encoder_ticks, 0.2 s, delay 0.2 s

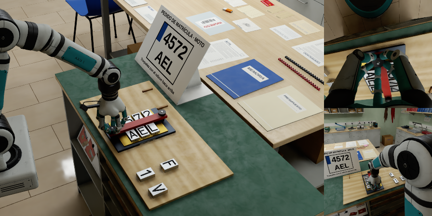R joints -11 9 124 0 47 -21, 468 78 915, 0 -1 -100, 85 53 -1, 24, tips 0 -20 145, 20 -7 146, 12 16 146, -12 16 146, -19 -5 146. Torso joints 606. Base. Camera 199 -1145 1990, 28 73 -62, 94 -35 1
1923,2150,3460,2044,2585,1814,24,0,-20,145,20,-7,146,12,16,146,-12,16,146,-19,-5,146,606,0,0,2048

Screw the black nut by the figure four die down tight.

1923,2148,3461,2043,2585,2318,9,0,2,132,-10,4,124,-8,-9,123,8,-10,122,12,2,124,606,0,0,2048
